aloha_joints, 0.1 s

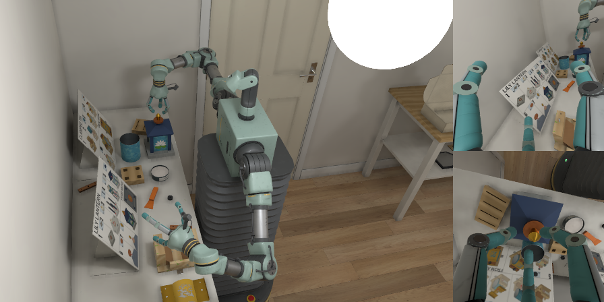R joints 34 95 -28 123 -122 114 101, 315 -472 257, 2 -2 -100, 31 95 -1, 45, tips 0 -31 147, 26 15 146, -26 15 146. L joints 3 50 31 110 -82 88 -149, 422 342 368, 49 -87 -7, -84 -50 22, 142, tips 0 82 147, 71 -41 147, -71 -41 147. Torso joints 460. Base. Camera 534 1266 1491, -25 -72 -65, -96 26 9
[0.060, 0.866, 0.548, 1.914, -1.428, 1.528, -2.609, 1.00, 0.000, 0.082, 0.147, 0.071, -0.041, 0.147, -0.071, -0.041, 0.147, 0.600, 1.652, -0.482, 2.140, -2.132, 1.990, 1.762, 0.32, 0.000, -0.031, 0.147, 0.026, 0.015, 0.146, -0.026, 0.015, 0.146, 0.460, 0.000, 0.000, 0.000]

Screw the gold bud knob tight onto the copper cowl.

[0.058, 0.866, 0.551, 1.917, -1.427, 1.529, -2.608, 1.00, 0.000, 0.082, 0.147, 0.071, -0.041, 0.147, -0.071, -0.041, 0.147, 0.800, 1.947, -0.721, 2.278, -2.086, 1.754, 1.806, 0.35, 0.000, -0.033, 0.147, 0.028, 0.016, 0.146, -0.029, 0.016, 0.146, 0.460, 0.000, 0.000, 0.000]
